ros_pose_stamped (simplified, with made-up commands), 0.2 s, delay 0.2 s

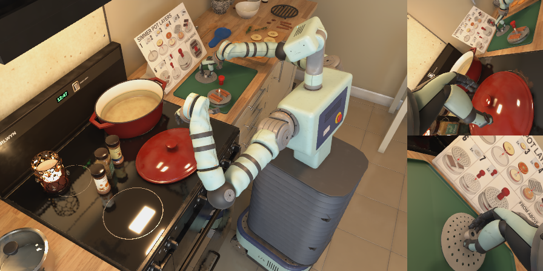R 640 -65 930, 6 1 -100, 98 20 6, 21, tips 13 22 104, 20 55 105, 5 55 105. L 324 419 1105, 0 0 -100, -96 28 0, 62, tips 13 -2 104, 20 -77 106, 5 -76 105. Base. Camera -320 1067 1996, 46 -53 -71, -75 -66 1
right_pose: {position: {x: 0.6396, y: -0.0653, z: 0.9303}, orientation: {x: 0.630, y: 0.776, z: 0.023, w: 0.021}}
right_gripper: {position: 0.0209}
right_thumb: {thumb_x: 0.0126, thumb_y: 0.0219, thumb_z: 0.1042}
right_index: {index_x: 0.0200, index_y: 0.0554, index_z: 0.1054}
right_middle: {middle_x: 0.0054, middle_y: 0.0552, middle_z: 0.1049}
left_pose: {position: {x: 0.3237, y: 0.4188, z: 1.1055}, orientation: {x: 0.600, y: -0.800, z: -0.001, w: 0.000}}
left_gripper: {position: 0.0622}
left_thumb: {thumb_x: 0.0126, thumb_y: -0.0018, thumb_z: 0.1043}
left_index: {index_x: 0.0198, index_y: -0.0768, index_z: 0.1057}
left_middle: {middle_x: 0.0051, middle_y: -0.0764, middle_z: 0.1051}
base: {forward: 0.0000, left: 0.0000, turn_left: 0.000}

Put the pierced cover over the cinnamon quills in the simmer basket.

right_pose: {position: {x: 0.6396, y: -0.0652, z: 0.9297}, orientation: {x: 0.630, y: 0.776, z: 0.023, w: 0.020}}
right_gripper: {position: 0.0023}
right_thumb: {thumb_x: 0.0127, thumb_y: 0.0231, thumb_z: 0.1034}
right_index: {index_x: 0.0202, index_y: 0.0521, index_z: 0.1056}
right_middle: {middle_x: 0.0044, middle_y: 0.0537, middle_z: 0.1051}
left_pose: {position: {x: 0.3241, y: 0.4186, z: 1.1054}, orientation: {x: 0.600, y: -0.800, z: -0.001, w: 0.000}}
left_thumb: {thumb_x: 0.0132, thumb_y: -0.0009, thumb_z: 0.1048}
left_index: {index_x: 0.0198, index_y: -0.0773, index_z: 0.1057}
left_middle: {middle_x: 0.0052, middle_y: -0.0766, middle_z: 0.1051}
base: {forward: -0.0001, left: -0.0001, turn_left: 0.000}
